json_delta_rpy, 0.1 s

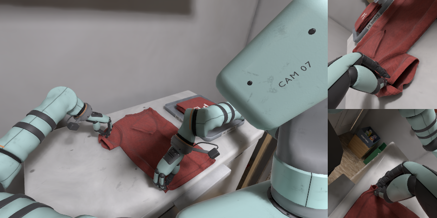R 318 105 19, -2 4 -100, -32 95 5, 0, tips 13 36 103, 18 46 105, 5 45 104. L 577 269 25, 1 1 -100, -32 95 0, 0, tips 10 -42 100, 18 -46 105, 2 -48 104. Base. Camera 50 217 447, 81 -29 -51, -31 -95 5

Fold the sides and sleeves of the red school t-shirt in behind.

{"right": {"position": {"x": 0.3, "y": -1.7, "z": 3.2}, "rotation": {"roll": 1.2, "pitch": 0.2, "yaw": 0.0}}, "left": {"position": {"x": 1.8, "y": -4.7, "z": 7.1}, "rotation": {"roll": 1.0, "pitch": 0.0, "yaw": 0.0}}}
